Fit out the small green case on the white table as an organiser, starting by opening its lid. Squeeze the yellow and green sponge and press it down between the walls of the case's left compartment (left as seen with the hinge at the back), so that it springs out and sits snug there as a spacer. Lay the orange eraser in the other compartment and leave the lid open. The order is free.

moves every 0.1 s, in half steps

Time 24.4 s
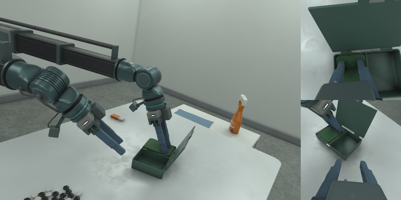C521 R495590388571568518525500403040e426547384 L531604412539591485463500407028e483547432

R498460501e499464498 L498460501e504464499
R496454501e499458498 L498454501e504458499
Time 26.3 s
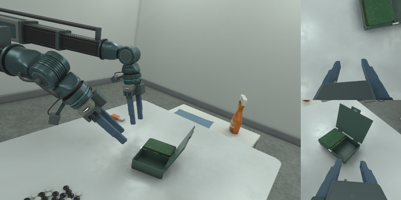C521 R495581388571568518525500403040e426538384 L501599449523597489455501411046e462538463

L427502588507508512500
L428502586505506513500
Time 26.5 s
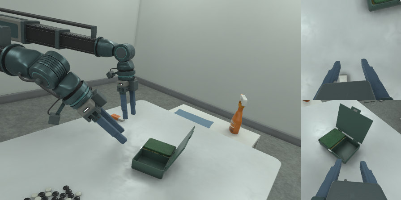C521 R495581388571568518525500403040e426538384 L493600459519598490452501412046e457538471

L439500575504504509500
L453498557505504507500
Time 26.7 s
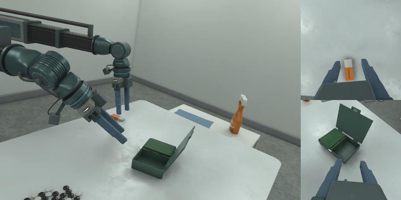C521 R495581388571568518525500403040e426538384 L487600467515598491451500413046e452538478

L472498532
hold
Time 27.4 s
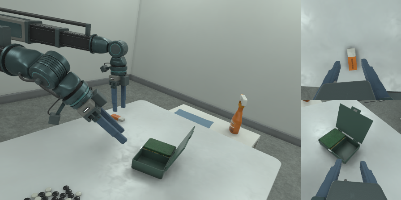C521 R495581388571568518525500403040e426538384 L483601471513599493450500414046e450538481

R498508501e502512499 L498508501e501512502
R498524501e502528499 L498526501e500528500
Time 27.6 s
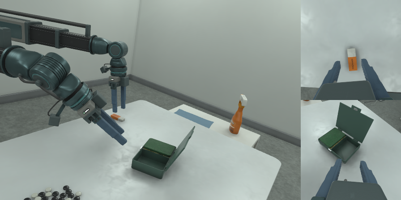C521 R495583388571569518525500403040e426539384 L483602471513599493450500414046e450539481

R497538499e502540499 L497538499e502540499
R497540499e501544497 L497540499e500544500
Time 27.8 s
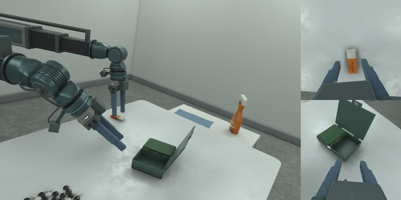C521 R495588388571569518525500403040e426544384 L483607471513599493450500414046e450544481

R497530499e501534497 L497530499e500534500
R498512501e502518499 L498514501e503518501
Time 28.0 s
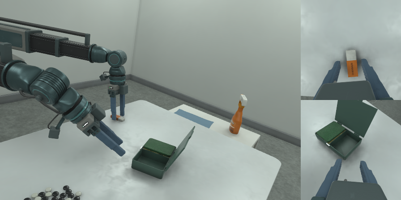C521 R495592388571568518525500403040e426548384 L483611471513599493450500414046e450548481

R498500501 L498500501
hold
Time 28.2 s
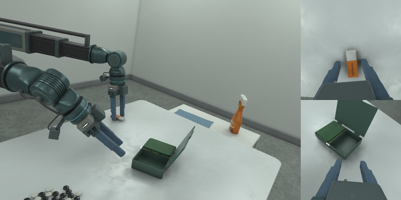C521 R495592388571568518525500403040e426548384 L483611471513599493450500414046e450548481

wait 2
L497496499500500500471
hold
L498496501
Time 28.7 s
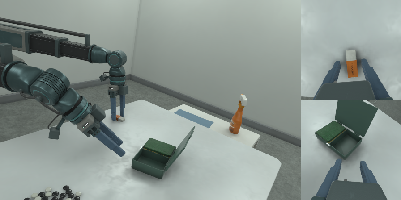C521 R495592388571569518525500403040e426548384 L483611471513599493450500414046e450548481

hold
hold
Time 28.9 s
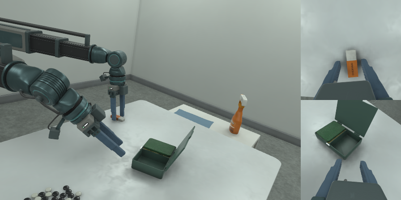C521 R495592388571569518525500403040e426548384 L483611471513599493450500414038e450548481

hold
hold
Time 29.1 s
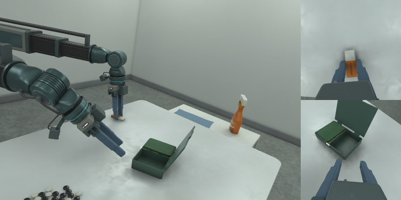C521 R495592388571569518525500403040e426548384 L483611471513599493450500414022e450548481

hold
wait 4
R498488501e501492497 L497488499e502492499
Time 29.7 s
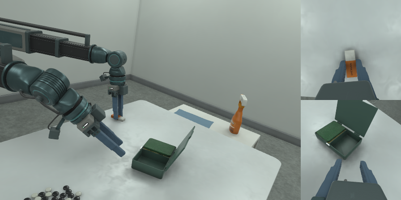C521 R495591388571569518525500403040e426548384 L483610471513599493450500414021e450548481

R498472501e501476497 L497472499e502476499
R497456499e499462498 L498456501e501462502
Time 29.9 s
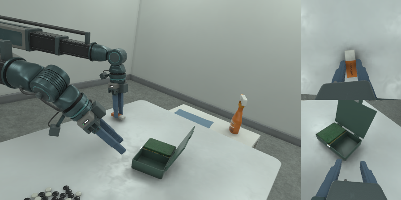C521 R495588388571569518525500403040e426546384 L483607471513599493450500414021e450546481

R497448499e499456498 L498448501e501456502
R497450499e501456497 L498452501e502456499
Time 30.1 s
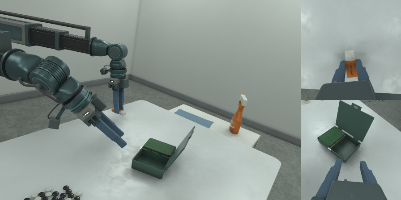C521 R495583388571568518525500403040e426541384 L483602471513599493450500414021e450541481

R498462501e502466499 L497462499e502466499
hold
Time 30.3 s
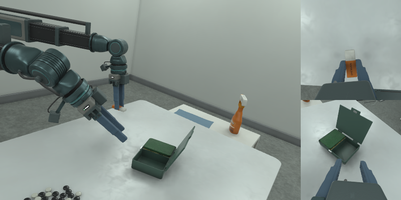C521 R495580388571569518525500403040e426537384 L483599471513599493450500414021e450537481

R498494501
L500498500
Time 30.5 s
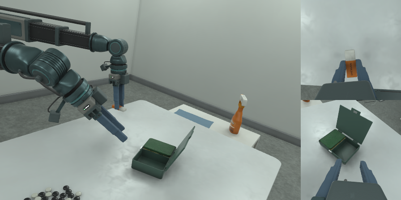C521 R495580388571568518525500403040e426537384 L483599471513599493450500414021e450537481

hold
hold
L512496470
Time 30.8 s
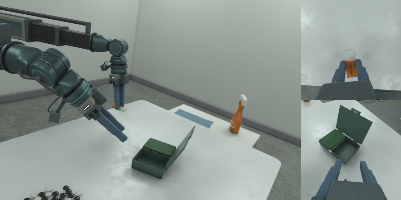C521 R495580388571568518525500403040e426537384 L483599471513599493450500414021e450537481

L527496436500496500500
L541496411500494500500
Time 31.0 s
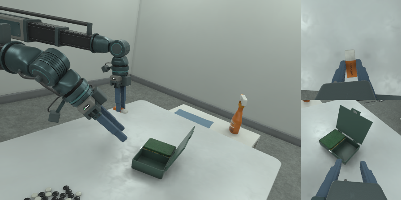C521 R495580388571568518525500403040e426537384 L486599465513599493451500413021e454537475

L547496396500494500500
L550496391500494500500
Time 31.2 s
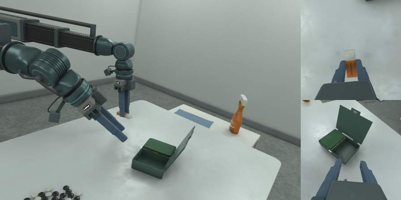C521 R495580388571568518525500403040e426537384 L492599454513599493453500412021e459537465

L549494389499494498500
L549494389497494499500
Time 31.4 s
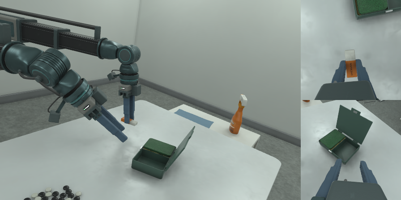C521 R495580388571569518525500403040e426537384 L497599441513599494455501411021e465537454

L550496391497494499500
L550496391500494500500
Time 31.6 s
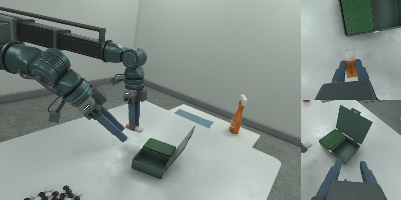C521 R495580388571569518525500403040e426537384 L503599429513599494457500410021e471537443

L550496391500494500500
L549496389499492498500
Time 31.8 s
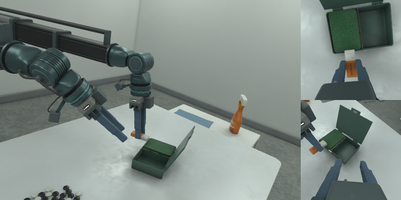C521 R495580388571569518525500403040e426537384 L509599417513599494459500409021e477537432

L547496396499494498500
L538494415499496498500
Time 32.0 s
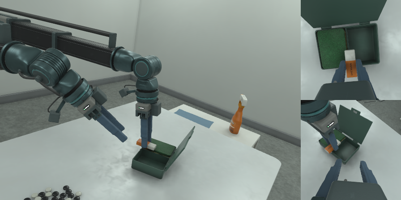C521 R495580388571569518525500403040e426537384 L514599406514599495461500408021e483537421

L525496439497496499500
L512494470
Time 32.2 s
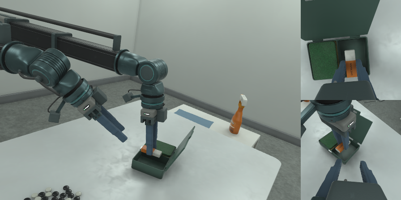C521 R495580388571569518525500403040e426537384 L517599398514599495463500407021e486537414

hold
L497496499500500500500
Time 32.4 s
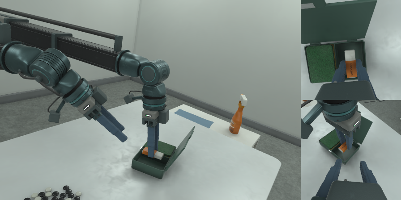C521 R495580388571569518525500403040e426537384 L518599397514599494463500407021e487537413

L498496501
hold
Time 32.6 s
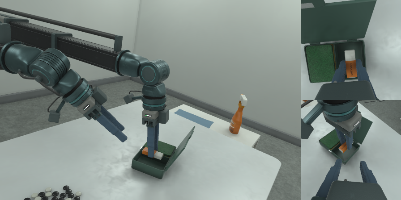C521 R495580388571569518525500403040e426537384 L518599397514599494463500407021e487537413

R498506501e501512497 L498506501e502512499
R498522501e501528497 L498522501e501528497
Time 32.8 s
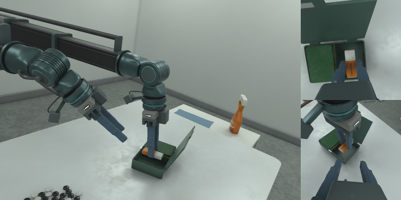C521 R495581388571569518525500403040e426537384 L518600397514599494463500407021e487537413

R500536500e504540499 L498536501e503540497
R498540501e503544497 L498540501e503544497
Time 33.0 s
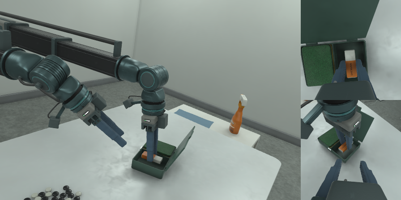C521 R495585388571569518525500403040e426542384 L518604397514599494463500407021e487542413

R498534501e501538497 L498532501e501538497
R498518501e501524497 L498518501e503524497
